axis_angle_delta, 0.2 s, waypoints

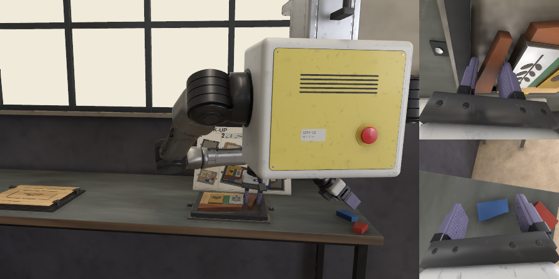R 325 -267 920, 10 -74 -66, -99 -14 0, 80. L 456 29 881, 13 8 -99, 21 97 11, 34. Base. Camera -685 307 1288, 98 -10 -15, -10 -100 1

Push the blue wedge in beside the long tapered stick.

right position: 0.0 0.0 0.0
left position: -0.3 -0.1 0.5; rotation: 0.97 -0.23 0.00 7.9
base: 0.0 0.0 0.0
